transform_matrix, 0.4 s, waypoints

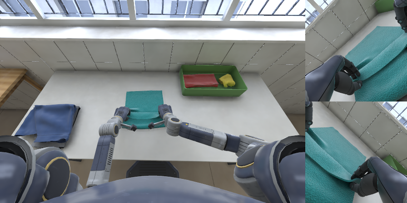R 428 -55 808, 21 4 -98, 96 19 22, 7, tips 15 32 125, 21 52 126, 4 56 126, -12 56 122, -28 59 110. L 413 162 808, 21 -2 -98, -97 12 -22, 10, tips 15 -33 125, 21 -59 125, 4 -57 125, -12 -56 122, -28 -57 109. Base. Head 0 58. Camera 101 0 1487, 53 0 -85, 0 -100 0
right matrix: -0.190 0.958 0.213 0.428 0.982 0.186 0.038 -0.055 -0.003 0.217 -0.976 0.808; gripper: 0.007; thumb: 0.015 0.032 0.125; index: 0.021 0.052 0.126; middle: 0.004 0.056 0.126; ring: -0.012 0.056 0.122; little: -0.028 0.059 0.110
left matrix: -0.126 -0.969 0.215 0.413 -0.992 0.124 -0.021 0.162 -0.007 -0.216 -0.976 0.808; gripper: 0.010; thumb: 0.015 -0.033 0.125; index: 0.021 -0.059 0.125; middle: 0.004 -0.057 0.125; ring: -0.012 -0.056 0.122; little: -0.028 -0.057 0.109
base: 0.000 0.000 0.000
head: 0.000 1.011

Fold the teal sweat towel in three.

right matrix: -0.190 0.957 0.218 0.430 0.982 0.186 0.038 -0.055 -0.004 0.222 -0.975 0.807; gripper: 0.000; thumb: 0.015 0.037 0.125; index: 0.021 0.048 0.125; middle: 0.004 0.046 0.125; ring: -0.012 0.048 0.122; little: -0.028 0.049 0.110
left matrix: -0.125 -0.967 0.222 0.414 -0.992 0.124 -0.021 0.162 -0.007 -0.223 -0.975 0.809; gripper: 0.000; thumb: 0.015 -0.042 0.125; index: 0.021 -0.052 0.125; middle: 0.004 -0.049 0.126; ring: -0.012 -0.048 0.122; little: -0.028 -0.048 0.109
